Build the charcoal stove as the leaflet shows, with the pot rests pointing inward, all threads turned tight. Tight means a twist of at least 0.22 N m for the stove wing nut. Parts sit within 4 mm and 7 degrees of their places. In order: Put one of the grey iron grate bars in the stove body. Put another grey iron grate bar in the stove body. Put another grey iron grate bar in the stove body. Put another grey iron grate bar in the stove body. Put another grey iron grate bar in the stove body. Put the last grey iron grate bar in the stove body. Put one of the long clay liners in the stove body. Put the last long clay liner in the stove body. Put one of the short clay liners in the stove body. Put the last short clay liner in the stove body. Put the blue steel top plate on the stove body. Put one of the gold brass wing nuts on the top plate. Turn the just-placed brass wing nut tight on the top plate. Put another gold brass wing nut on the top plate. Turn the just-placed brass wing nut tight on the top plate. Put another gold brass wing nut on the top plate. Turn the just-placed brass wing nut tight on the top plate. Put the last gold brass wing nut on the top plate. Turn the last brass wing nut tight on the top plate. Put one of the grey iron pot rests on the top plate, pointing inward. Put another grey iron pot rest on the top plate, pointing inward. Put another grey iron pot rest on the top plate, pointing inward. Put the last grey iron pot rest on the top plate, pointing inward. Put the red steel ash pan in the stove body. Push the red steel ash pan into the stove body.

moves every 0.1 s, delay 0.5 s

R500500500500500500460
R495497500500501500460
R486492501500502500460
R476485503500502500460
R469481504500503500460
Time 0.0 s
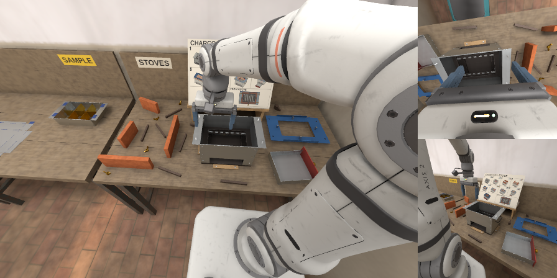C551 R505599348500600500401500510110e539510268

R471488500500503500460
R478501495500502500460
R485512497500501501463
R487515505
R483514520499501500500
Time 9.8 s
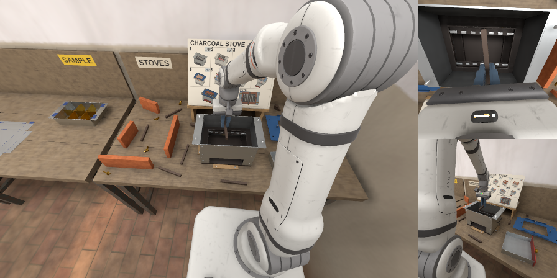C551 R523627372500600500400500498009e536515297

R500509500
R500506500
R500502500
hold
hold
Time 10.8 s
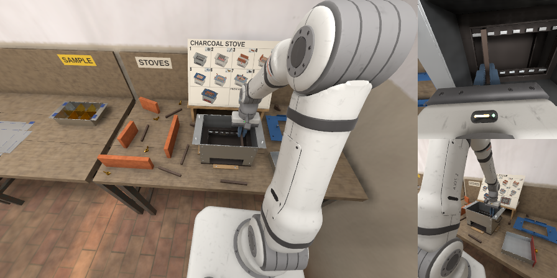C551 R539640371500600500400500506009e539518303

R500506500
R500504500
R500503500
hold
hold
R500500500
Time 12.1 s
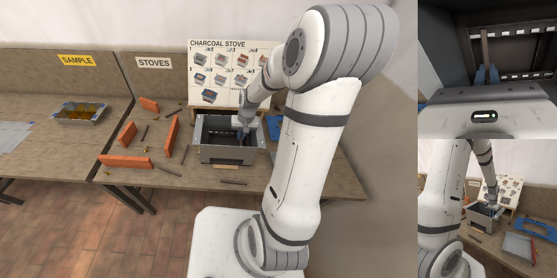C551 R539645371500600500400500507009e539519307

hold
R500490500
R500479500
R501466500
R502459502499501500500
R507456507497505501500
R514458513494508501500
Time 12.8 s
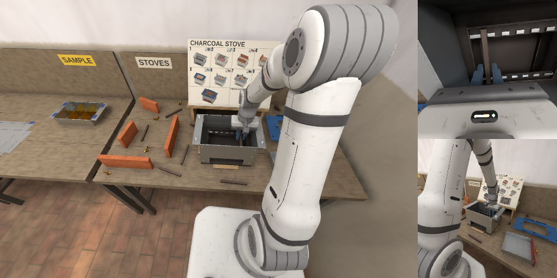C551 R539645371500600500400500507019e539519306

R522464520492512502500
R528470525490515502500
R534478526489517503500
R539485525488518503500
R540490521488518504500
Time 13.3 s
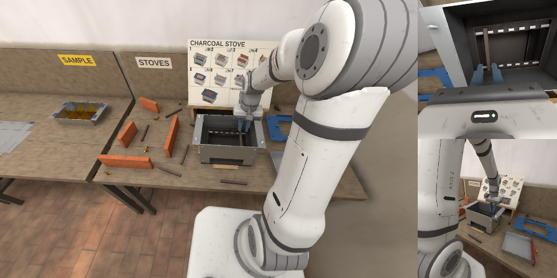C551 R541626373500600497401500512019e541516298

R536493518489517505500
R526496513492514505500
R516498507495509503500
R508499503497505501500
R504499502
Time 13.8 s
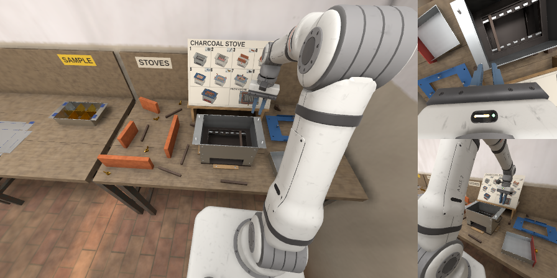C551 R557613385492598480408500539019e549523313

R502500501499501500500
hold
R500500500
hold
R499500499501501500509
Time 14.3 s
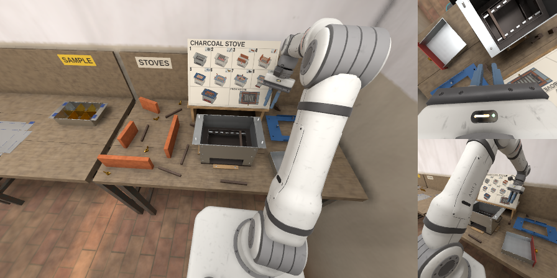C551 R567612389481594472417500555019e555529321

R492500494502506499500
R483500489503513498500
R470500482504522496500
R461500476505529495500
R456500471505533493500
R456501470505535492500
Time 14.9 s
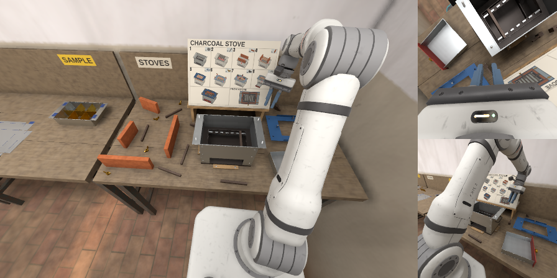C551 R567612389481594472418500557019e555528319

R457501470504535492500
R458501470503535492500
R458501469501534492500
R457501469500532492500
R457502469499527493500
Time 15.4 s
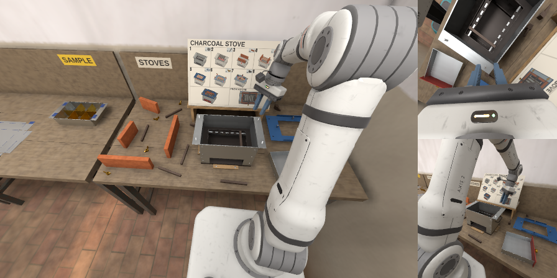C551 R550612378481598489451500587028e545516299

R457504468499521495500
R457506467499513498500
R457506467
R457507467500498501500
R457510467500494502500
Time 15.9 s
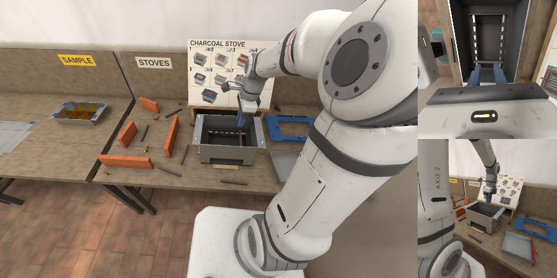C551 R527613363494600501508499600028e538511279

R456513469500491503500
R455515471500491503500
R455521476499494502500
R456527481
R458533488499502500500
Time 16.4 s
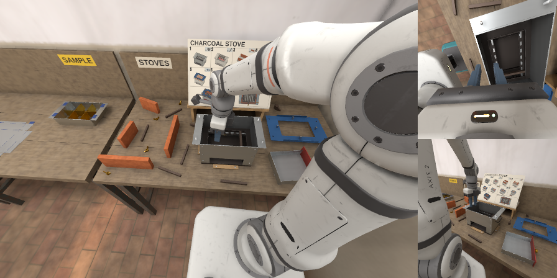C551 R505617346497600502521499598028e537510271

R460536494500506499500
R463540499500510498500
R465542503499512498500
R468542505499513498500
R471538505499512498500
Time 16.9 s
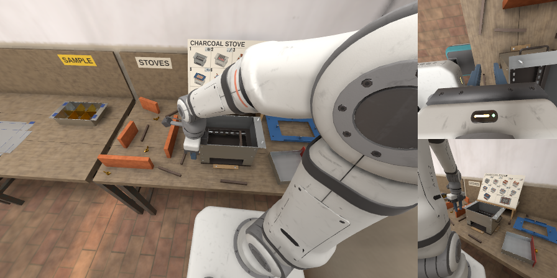C551 R482627333494600501511499599028e529511277

R479528504499509498500
R487517502500505499500
R495509501500502500500
R499505500
hold
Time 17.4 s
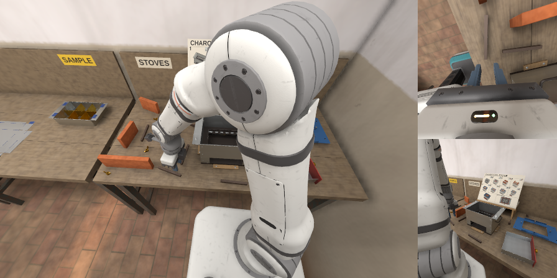C551 R464648333499600501530499595028e507520292

hold
hold
hold
R499506501
R499512502
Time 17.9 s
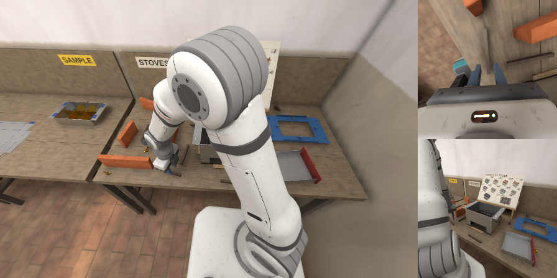C551 R459655334500600500536500593028e502523296

R499517502
R500517501
R500514500
R500510500
R500506500
R500504500
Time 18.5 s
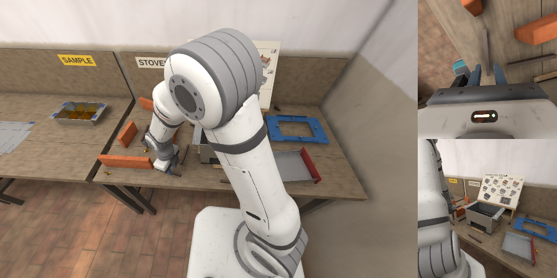C551 R459658335500600500536500593028e500525298

hold
hold
hold
R501499500500500500472
hold
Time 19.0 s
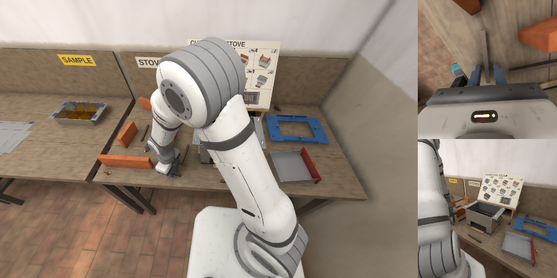C551 R459664335500600500536500593028e497528301

R500500500
hold
hold
hold
R500494500
R500484500
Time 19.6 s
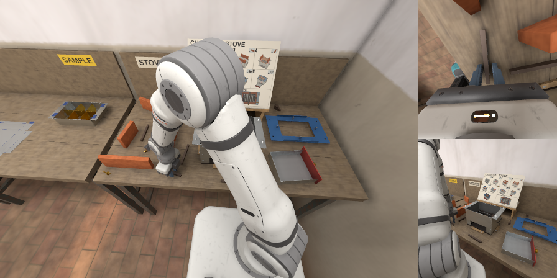C551 R459664335500600500536500593013e497528301

R501470500
R504457499500498500500
R510451498500494500500
R519452497500488500500
R530457496500482500500
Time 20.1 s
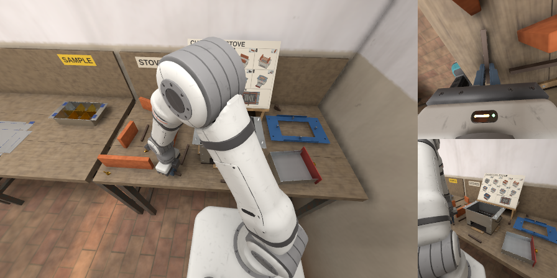C551 R459662335500600500536500593009e498526299

R539463496500477500500
R544467496499474500500
R546469498499471500500
R546470505500469500500
R545471514500466500500
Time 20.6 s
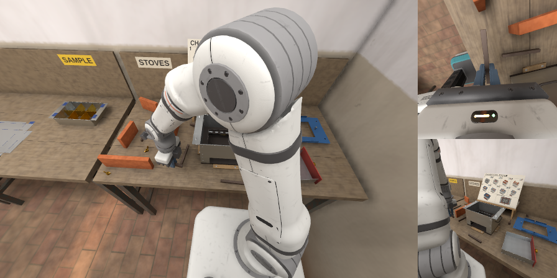C551 R467639334500600501521499598009e515516287

R543475523500464499500
R542480530500464499500
R542485534501465499500
R542490537501466500500
R542494539500467500500
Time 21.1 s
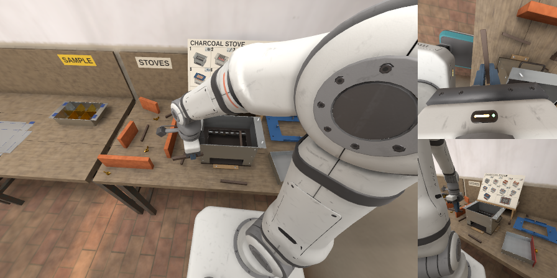C551 R490623335499600500469500595009e533510273

R542497540500468499500
R541502539501468499500
R539509537501469499500
R534519532500474500500
R527531526500480500500
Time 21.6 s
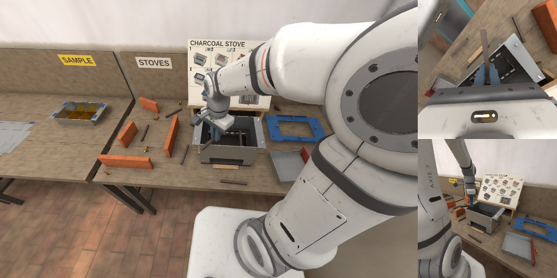C551 R511616352499600500420499559009e536510276

R518540518501486499500
R510545510501492499500
R505539505500496500500
R502528502
R500516500
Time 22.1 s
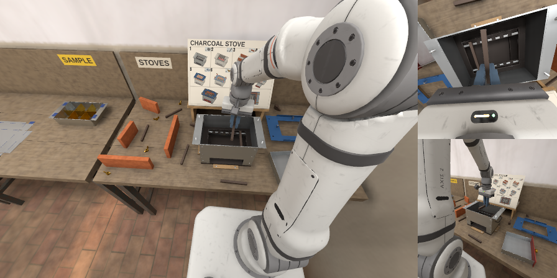C551 R530622368499600499401499515009e537513291

R499508499
R500503500
hold
R500500500
hold
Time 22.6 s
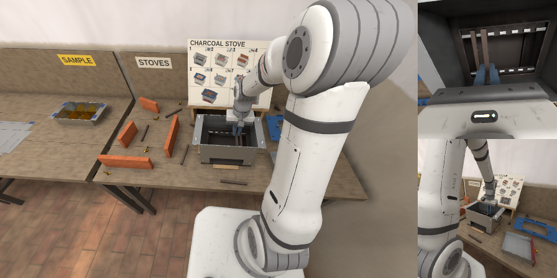C551 R533639371500600500400500507009e537518303

hold
R500504500
R500508500501501499500
R500510500
R500508500
R500506500
R500505500
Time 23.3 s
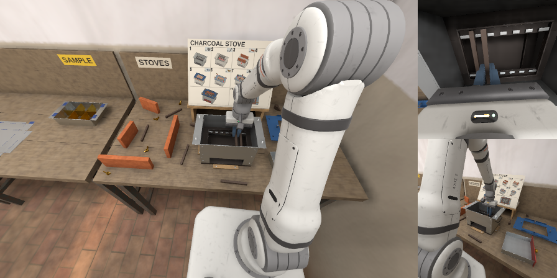C551 R532640371500600500400500507009e537518304

hold
R500501500
R500500500
hold
hold
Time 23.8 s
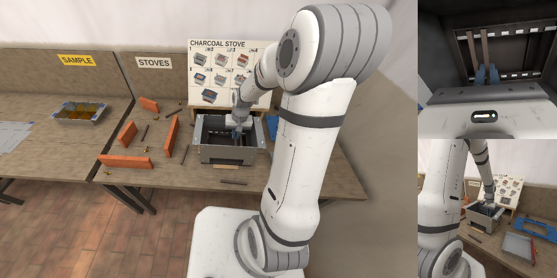C551 R532645371501600501400501508009e537519306

R500500500500500500510
hold
hold
hold
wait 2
R500489499
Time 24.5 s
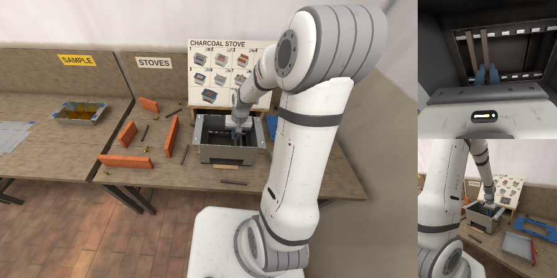C551 R532645371501600501400501508014e537520307

R497477500500500500509
R487468503
R474467507
R463466511
R458466511499499501500
R455466511
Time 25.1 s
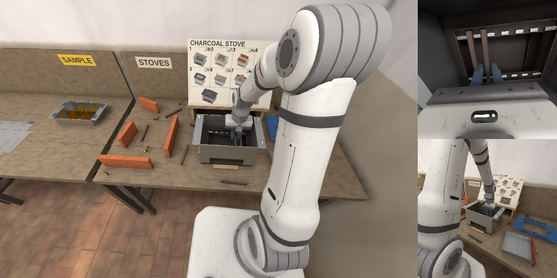C551 R532641371501600501400501508022e537518304

R454468512
R452472512
R450478512
R448488512
R446497512
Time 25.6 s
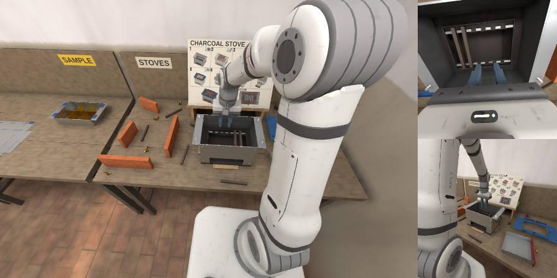C551 R514624376500600500400500507028e532516299

R445506511
R445512511
R447518511
R449522511
R451526511
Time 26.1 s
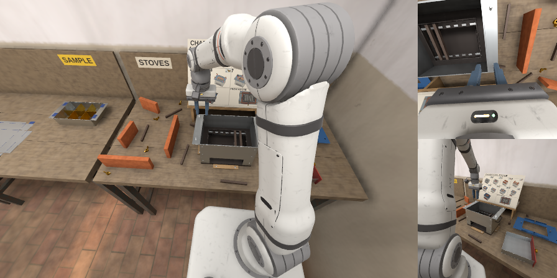C551 R488614383500600500400500507028e522520304

R452529511
R453530511
R453530510
R453529510
R452530511
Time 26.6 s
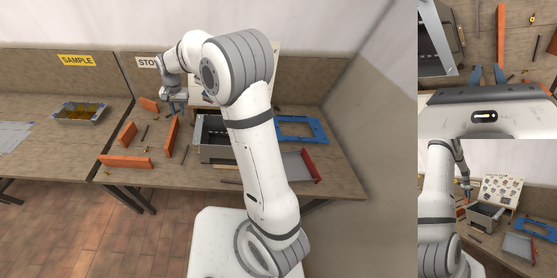C551 R461624388500600500400500507028e506531315

R452530511
R453530511
R455528510
R458526509
R469520507
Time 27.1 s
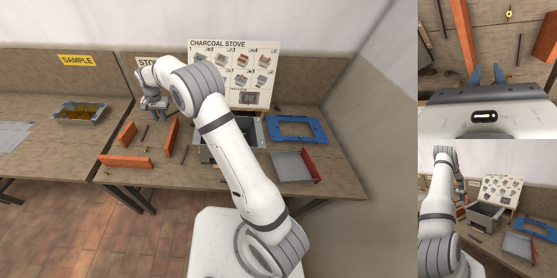C551 R438637393500600500400500507028e493545323

R482513505
R492506503
R497504501500499500500
hold
hold
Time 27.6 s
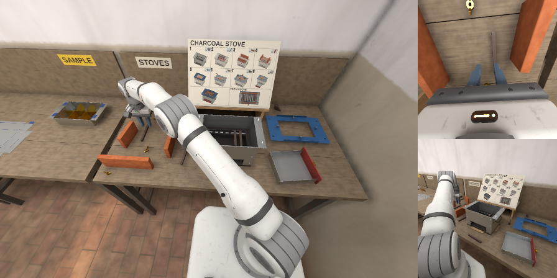C551 R414653399500600500400500507028e476576331

hold
hold
hold
R500506502
R500512503500501500500
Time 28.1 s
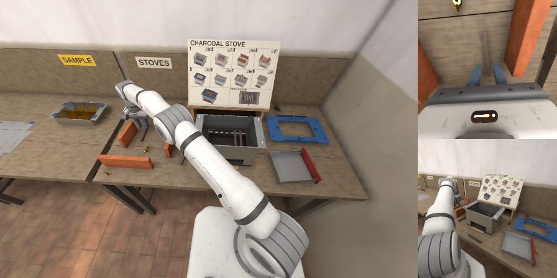C551 R412655400500600500400500506028e474581332

R500517503
R499516502
R500514501
R500510500
R500505500
R500503499
hold
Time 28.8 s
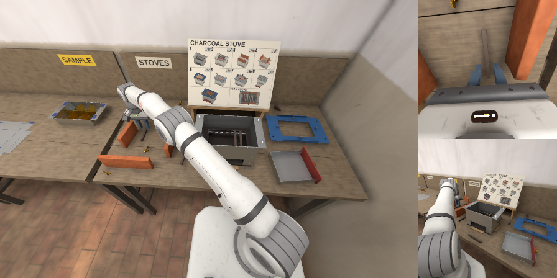C551 R412660401500600500400500507028e473585333

hold
hold
hold
R500500500500500501472
hold
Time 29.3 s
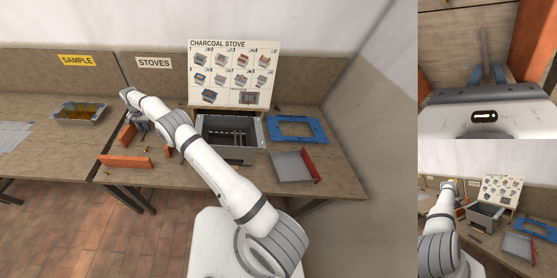C551 R412664401500600500400500507028e473586334

R500499500500500500500
R500499500
hold
hold
R501498500
R502489500
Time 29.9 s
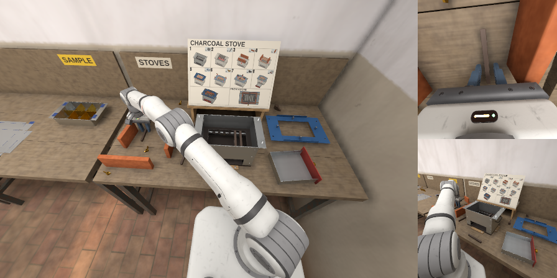C551 R412664401499600500400499507019e473586334

R506479498
R518470493
R532468488
R541466485
R544467484
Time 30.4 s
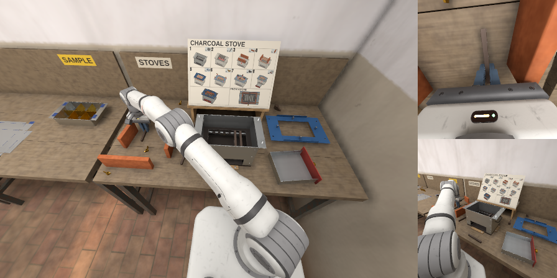C551 R412663401500600500400500507009e474585333

R544467484
R544467484
R544467484
R545467484
R545467484
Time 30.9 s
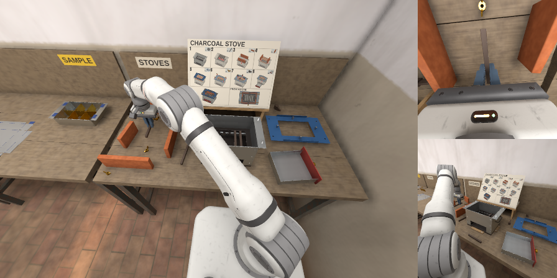C551 R428647395499600500400499507009e484557328

R545468484
R546470484
R547472485
R549474486
R550477486
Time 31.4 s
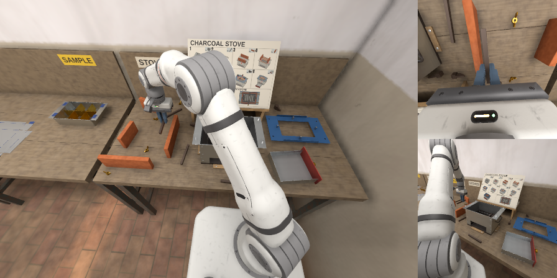C551 R451631387499600500400499507009e501535317

R552484487
R553492488
R553504490
R553514493
R551522495
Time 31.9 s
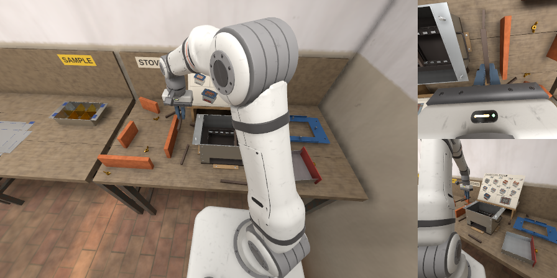C551 R473618379499600500400499507009e514523307

R549527496
R548529496
R547529496
R540527497
R531524498
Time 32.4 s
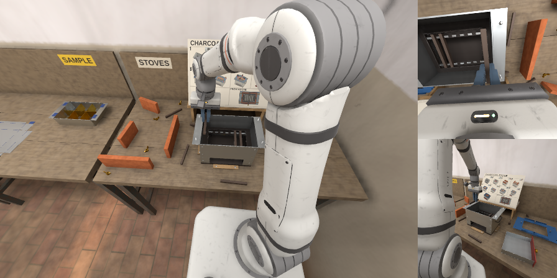C551 R503620374499600500400499507009e529516297

R517520499
R506516499
R500510500
R499506500
R500502500
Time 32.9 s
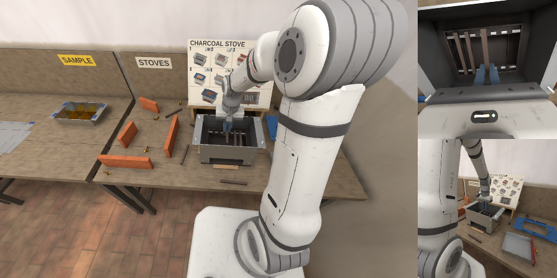C551 R524635372500600500400500507009e535517301

hold
hold
hold
R500504500
R500508500
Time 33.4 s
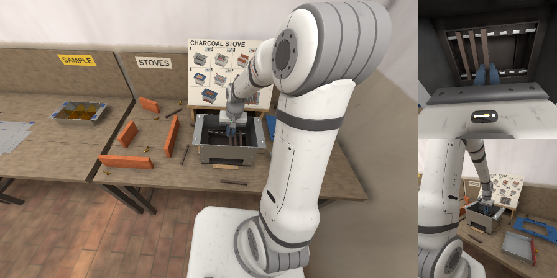C551 R526640372500600500400500507009e535519304

R500510500
R500508501
R500506500
R500504500
R500503500
hold
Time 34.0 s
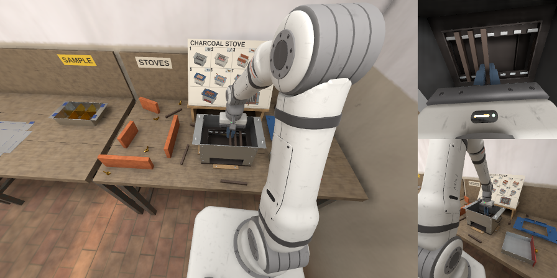C551 R526643372500600500400500507009e534519306

hold
hold
R500500500501500500510
hold
hold
